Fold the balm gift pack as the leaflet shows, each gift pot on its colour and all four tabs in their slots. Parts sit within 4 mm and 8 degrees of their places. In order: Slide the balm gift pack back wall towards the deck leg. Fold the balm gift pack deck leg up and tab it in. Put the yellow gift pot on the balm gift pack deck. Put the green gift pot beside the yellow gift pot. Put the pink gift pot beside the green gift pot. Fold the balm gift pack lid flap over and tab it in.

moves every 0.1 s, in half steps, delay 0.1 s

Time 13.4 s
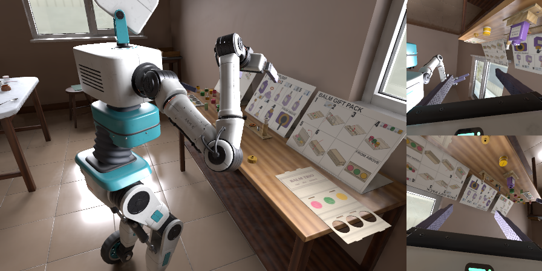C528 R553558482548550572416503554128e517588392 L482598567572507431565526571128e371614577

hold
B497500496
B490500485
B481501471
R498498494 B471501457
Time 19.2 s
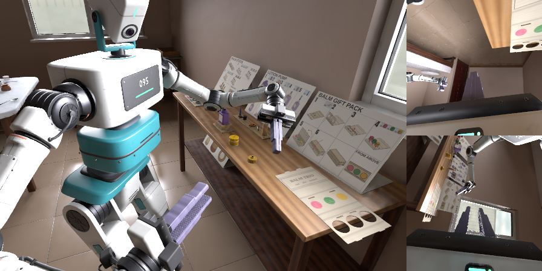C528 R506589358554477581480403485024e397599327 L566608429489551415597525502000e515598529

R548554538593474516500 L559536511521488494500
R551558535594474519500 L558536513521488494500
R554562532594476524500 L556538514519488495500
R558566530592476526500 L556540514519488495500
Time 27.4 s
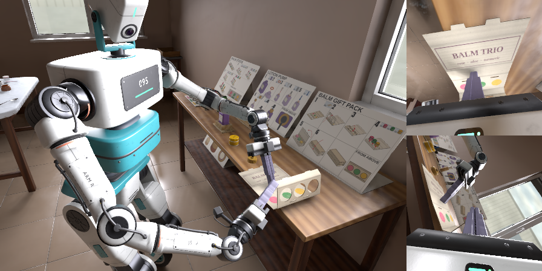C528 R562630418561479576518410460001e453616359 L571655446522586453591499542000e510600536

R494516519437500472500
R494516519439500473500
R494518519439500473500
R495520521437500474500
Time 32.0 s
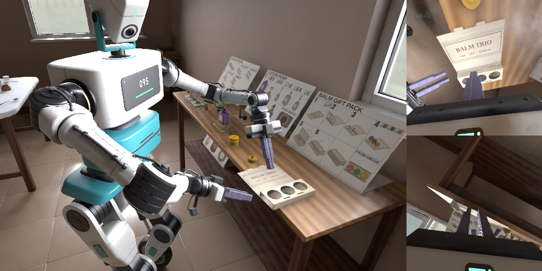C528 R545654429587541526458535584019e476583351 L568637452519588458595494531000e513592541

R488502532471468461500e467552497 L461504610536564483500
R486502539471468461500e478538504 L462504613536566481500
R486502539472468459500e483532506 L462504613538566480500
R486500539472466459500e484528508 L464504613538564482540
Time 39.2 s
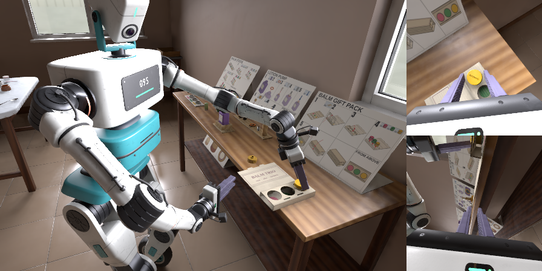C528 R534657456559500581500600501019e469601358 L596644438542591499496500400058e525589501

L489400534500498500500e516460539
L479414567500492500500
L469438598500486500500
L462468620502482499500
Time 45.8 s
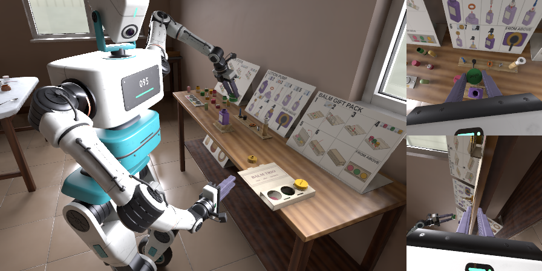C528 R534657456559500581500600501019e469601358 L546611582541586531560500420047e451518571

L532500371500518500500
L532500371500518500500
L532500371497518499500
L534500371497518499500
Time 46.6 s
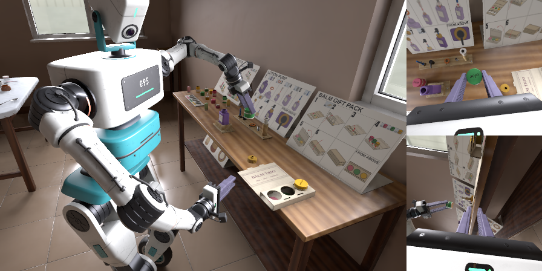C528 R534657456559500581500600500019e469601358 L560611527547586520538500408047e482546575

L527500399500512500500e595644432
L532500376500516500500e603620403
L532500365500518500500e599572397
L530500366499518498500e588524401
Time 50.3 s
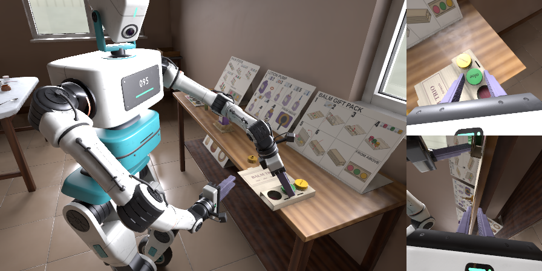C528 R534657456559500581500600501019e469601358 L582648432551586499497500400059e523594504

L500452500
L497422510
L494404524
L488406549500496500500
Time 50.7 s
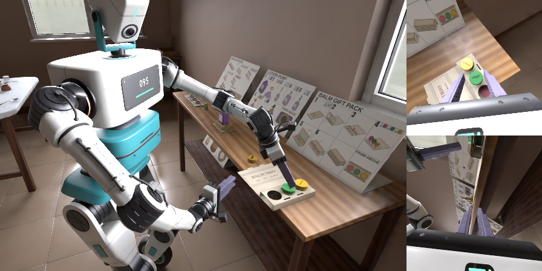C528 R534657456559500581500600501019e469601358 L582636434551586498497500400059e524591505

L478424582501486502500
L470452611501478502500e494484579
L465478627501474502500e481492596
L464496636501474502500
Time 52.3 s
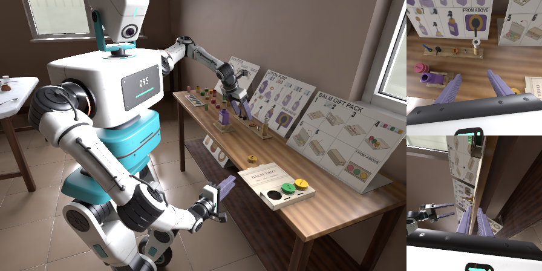C528 R534657456559500581500600501019e469601358 L552621542540587528558499419080e479546576

L463500634501476502500e425424493
L461498633501476502500e435440489
L461500633501478502500
L463502632500476500500
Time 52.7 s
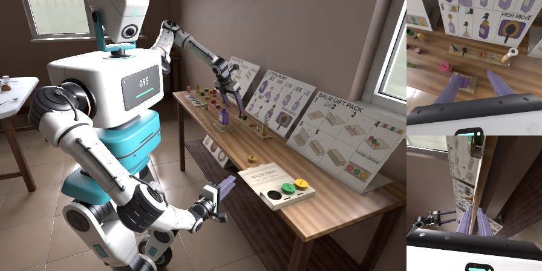C528 R534657456559500581500600501019e469601358 L543621575533588535573500432080e459525574

L462508631498472501500
L466520618501474502500
L471538596501482502500
L479558567501490502500
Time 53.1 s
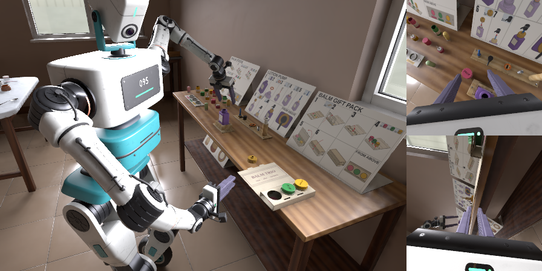C528 R534657456559500581500600501019e469601358 L537624599527588539583499445080e456523574

L488574545
L494574524
L497556510
L499532503
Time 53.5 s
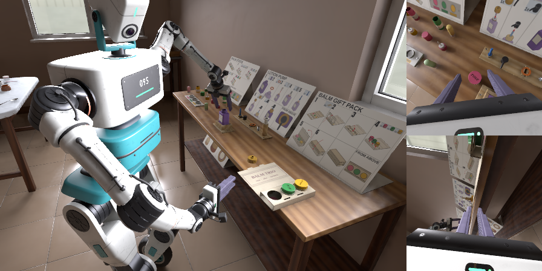C528 R534657456559500581500600500019e469601358 L534640608525588540585500447080e461529576

L500512500
hold
hold
L502514499
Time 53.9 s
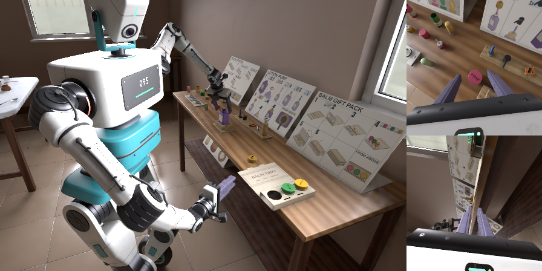C528 R534657456559500581500600501019e469601358 L534642608525588540585500447080e463531576

L502528499
L500532500
L500526500499498498460
L500514500499498498460
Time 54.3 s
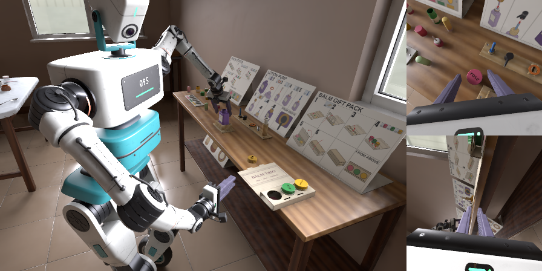C528 R534657456559500581500600501019e469601358 L534648608525588540585500447080e465534577

L499504498500500500460
L500500500
hold
L500500500500500500473
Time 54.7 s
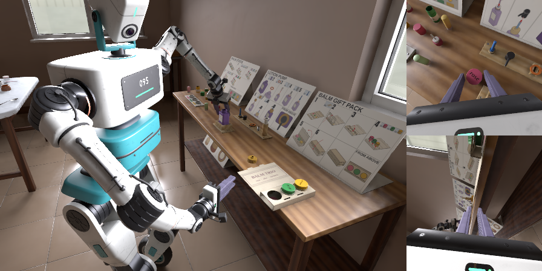C528 R534657456559500581500600501019e469601358 L534649608525588540585500447049e466535577

hold
hold
L500496500
L500472500
L500442500
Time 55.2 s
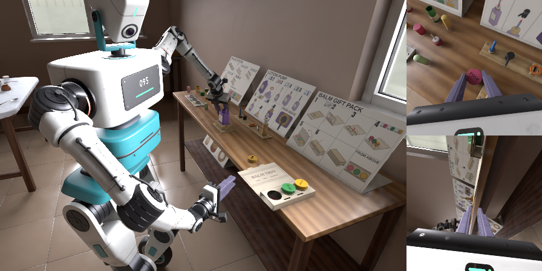C528 R534657456559500581500600501019e469601358 L534649608525588540585500447047e465535577

L501410496
L503388486e452450483
L506386464
L512396438500502500500
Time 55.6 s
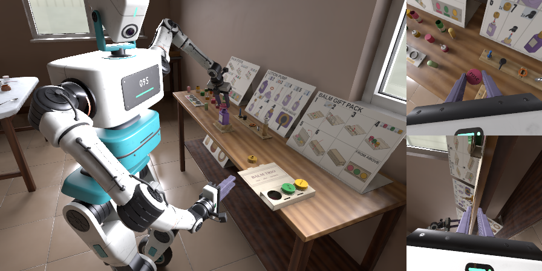C528 R534657456559500581500600501019e469601358 L534630606525588540585500447047e458525574

L519422412500514500500
L524448389498524501500
L528474375498526501500
L528492371500526500500
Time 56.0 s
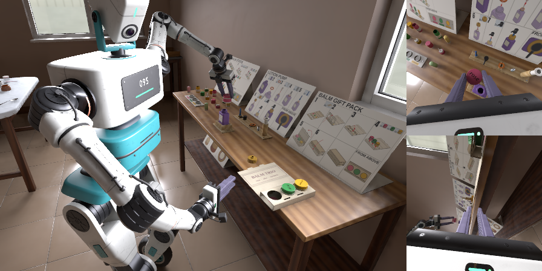C528 R534657456559500581500600501019e469601358 L538612588529588538580500440047e452519571

L527500369500524500500
L527500369498522501500
L527500369498522501500
L526502372500522500500
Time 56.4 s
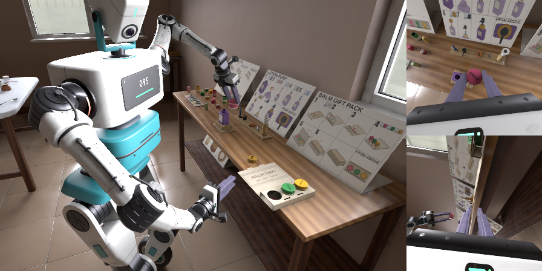C528 R534657456559500581500600501019e469601358 L544611559535588532568500426047e461523573

L524502379499522498500
L525500385499520498500
L521500399500518500500
L518502415498514501500e582672475
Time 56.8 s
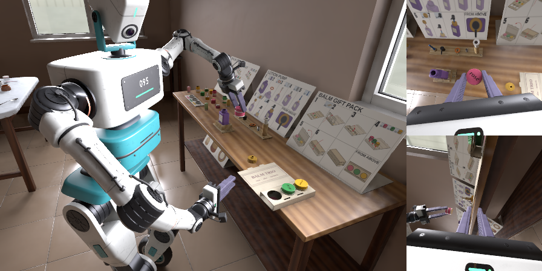C528 R534657456559500581500600500019e469601358 L549611532540588526555500416047e479542575

L517500422497512499500e576638451
L518498413500514500500e581596437
L522500390502518499500e594558419
L524500372502522499500e597528410
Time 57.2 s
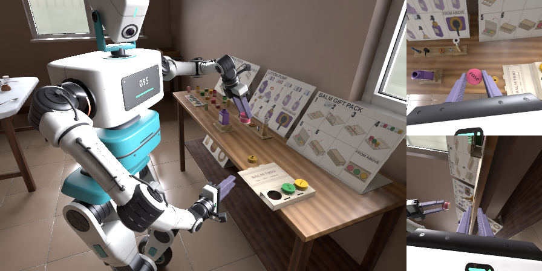C528 R534657456559500581500600500019e469601358 L553611513542588521546499411047e497572566

L525498368499522498500e588500409
L525498368497522499500e577480413
L527498367497524499500e568464416
L525500368497522499500e560452413
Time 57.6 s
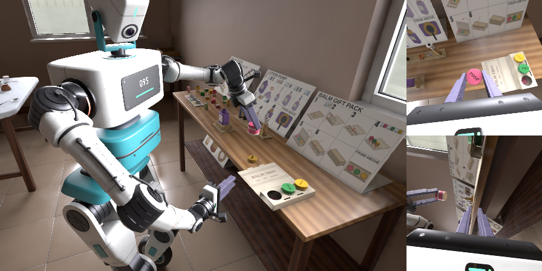C528 R534657456559500581500600501019e469601358 L558611485545588515531501405047e518574545

L525500368498522501500e550458410
L525502368496526501500e538478410
L523508369496532501500e526498412
L522520377496532499500e517508422
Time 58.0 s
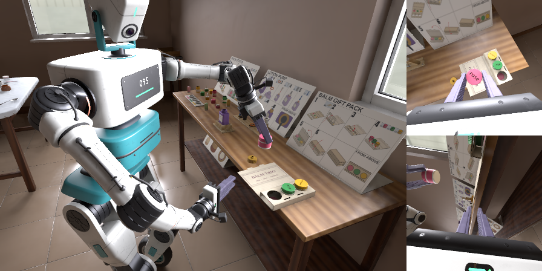C528 R534657456559500581500600501019e469601358 L564611456547588507514501401047e529566524

L519534398497522499500
L514550421497510499500
L510566439
L507580455
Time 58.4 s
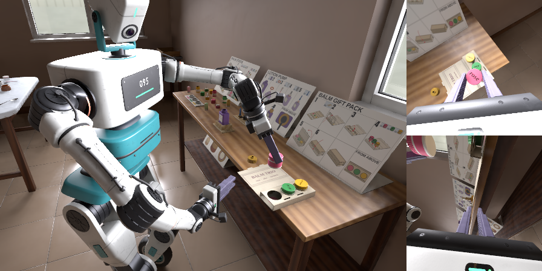C528 R534657456559500581500600501019e469601357 L568618433548588500498501400047e532568508

L505588473
L503582486
L501562496
L497540499
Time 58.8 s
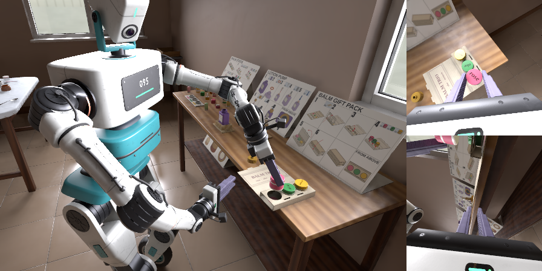C528 R534657456559500581500600500019e469601357 L569635426548588499497500400047e530577501

hold
hold
L500500500
hold
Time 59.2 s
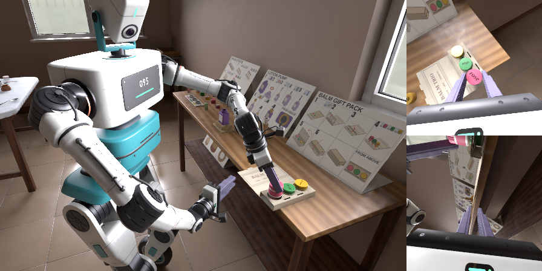C528 R534657456559500581500600501019e469601357 L569640426548588498497500400047e529580502

L500504500
L498512501
L499522503
L501528502
L500528500
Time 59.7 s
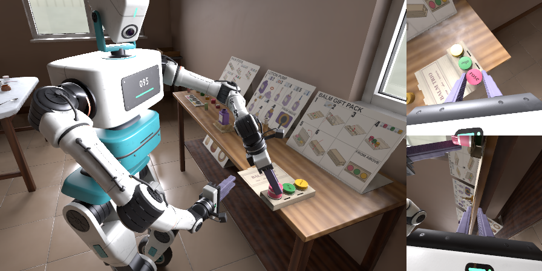C528 R534657456559500581500600501019e469601358 L569643426548588498497500400047e529581502

L497526499
L500518500500500500512
L501508502
hold
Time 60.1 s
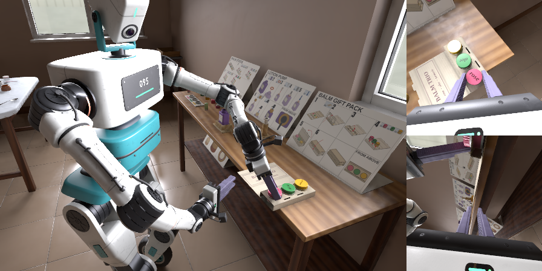C528 R534657456559500581500600501019e469601358 L569648426548588499497500400047e528584501

hold
L500494500
L500478500
L506464498503506503500
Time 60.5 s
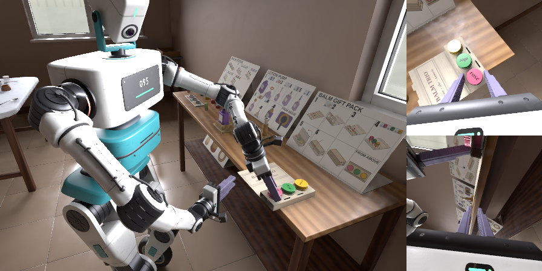C528 R534657456559500581500600501019e469601358 L569648426548588498497500400059e528584502

L520460497515522505500
L534470494526540508460
L548486491534556513460
L556498490540566516460
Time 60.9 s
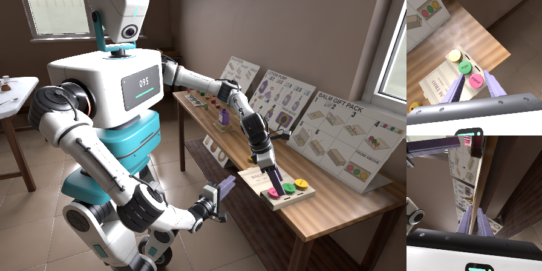C528 R534657456559500581500600501019e469601358 L573641425545590500481510402059e530578499

L559500492543570514500
R501500502 L557500492543570512460
R502498506 L553500494541568513471
R507498513 L547506496536560511500
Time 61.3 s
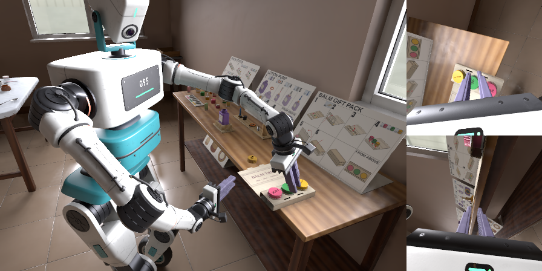C528 R534657456559500581500600501019e469601358 L585640423536593509434532432019e529571485

R509496520503500501500 L533522499524538506500
R510496522 L516534503511518502500
R509496518503500501500 L505534502
R507498513 L503524501
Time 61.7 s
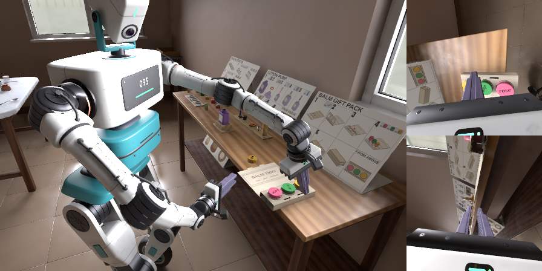C528 R535656460559499581499600502019e470602361 L592644423533593516415536462000e524570471

L500514500
hold
R500500500
hold
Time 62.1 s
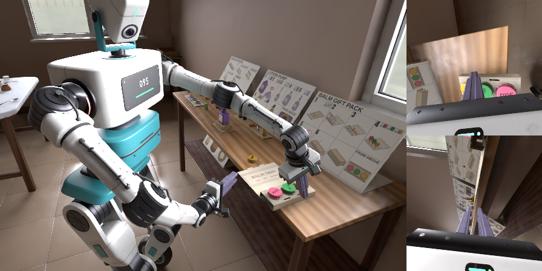C528 R536656461559499581499600502019e470602362 L593648423534593516415537462000e524572471

R503500503
R509498514500498500500 L501504504
R516498522 L499512504497500499500
R517500524 L499518504
R512500517500500500481 L501518502
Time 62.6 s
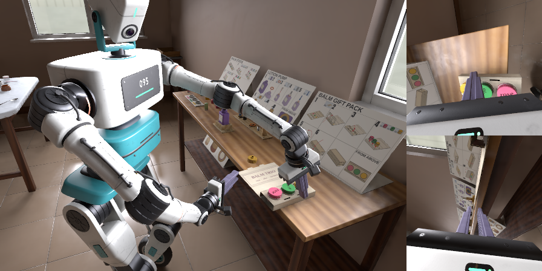C528 R538655464558499581499600503019e472602365 L593649424534593515415537462000e524573472

R507500508 L501516502
hold
hold
hold
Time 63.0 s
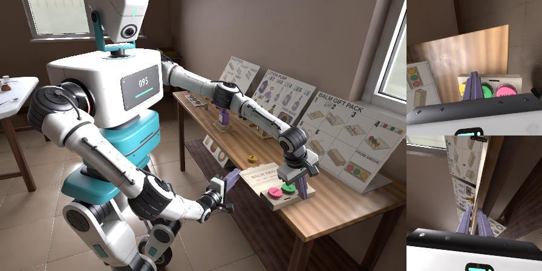C528 R540655466558498581499600503019e472603367 L593650424535593515416538462000e524573472

hold
R502498499503500501500
R502488499510500503500
R503474497520500508500
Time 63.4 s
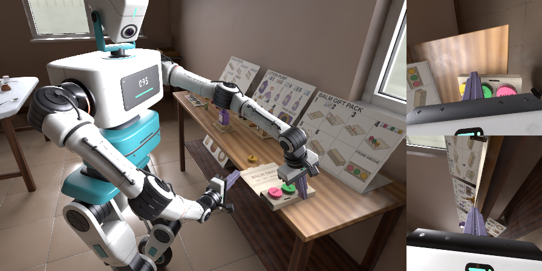C528 R540655466558497581498600504001e472603367 L593650424535593515416538462000e524574472

R504454492536500517500
R507438485549500523500
R513430476556500525500
R516428467561500527500
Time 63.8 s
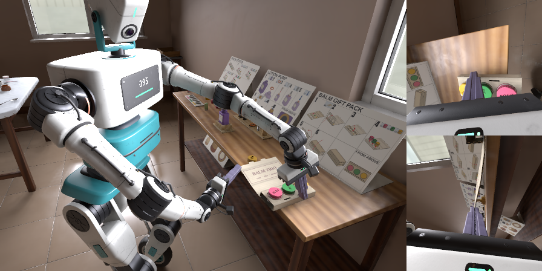C528 R540646465559485579487595528001e472603367 L593650424535593515416538462000e524574472

R521434458563500528500e496504499
R524442453563502526500
R525450453561502527500
R524462453563502528500
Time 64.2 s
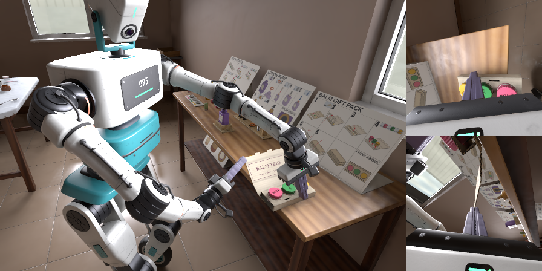C528 R544631457564463567470568567001e471604366 L593650424535593515416538462000e524574472

R521472458563502528500
R518482466561502529500
R516486469561500529500
R515492471563500528500
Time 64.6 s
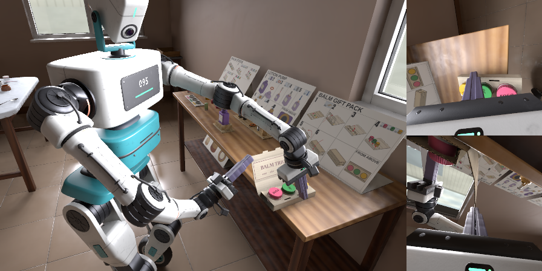C528 R549623447575450543459516590001e466610369 L593650424535593515416538462000e524574472

R515494471563502528500
R513496472561502529500
R515498471561500527500e488512508
R515500471563500526500e489510506
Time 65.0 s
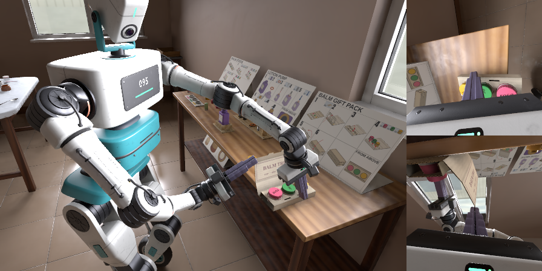C528 R551622441585452522461471587001e463614371 L593650424535593515416538462000e524574472

R514502469563500528500e485510501
R516504467561500529500
R516508467561500529500
R516512469561500529500
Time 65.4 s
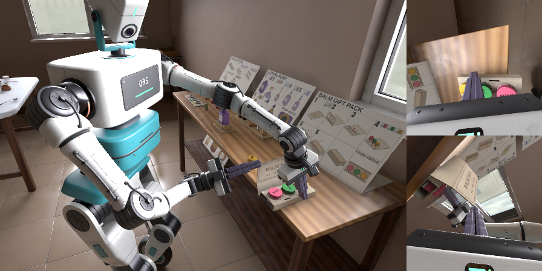C528 R554622434594466502472427563001e460616371 L593650424535593515416538462000e524573472

R514514469561502527500
R514518469561502527500
R514522469561500529500
R513524472561500529500e489502481
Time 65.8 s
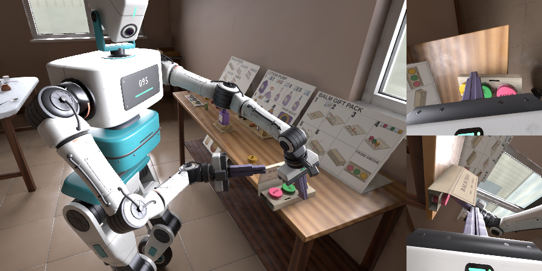C528 R557624428599488491490403522001e456618369 L593650424535593515416538462000e524573472

R512526474561500529500
R512528474561502527500
R511528477561502527500
R511528477561500529500
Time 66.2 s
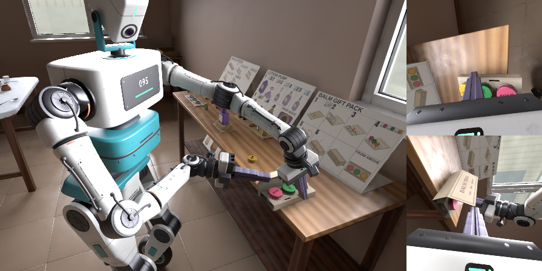C528 R560629422599514491512404475001e453618364 L593650424535593515416538462000e524573472

R510530480561500529500e490494472
R507532485561502529500e490492472
R506532487561502529500e490492472
R505534490561500529500e488492472
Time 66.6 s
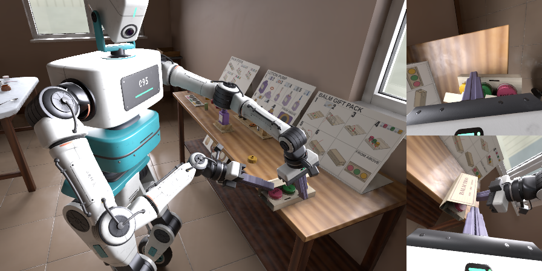C528 R562635418593536504530430435001e450617359 L593650424535593515416538462000e524573472

R504538492561500529500e490490472
R501538497559500528500e492488473
R501534497551500524500e496488476
R501528497541500519500e499488479
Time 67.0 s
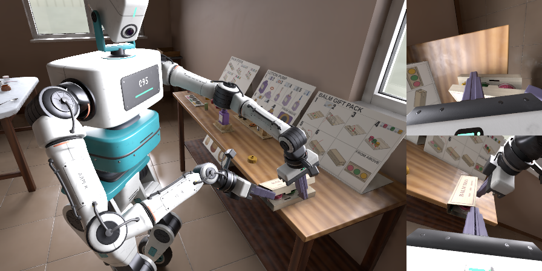C528 R563643416584549524540474412001e448615353 L593650424535593515416538462000e524573472

R501520497526500514500
R501514497513500508500
R501512497506500504500
R500510500
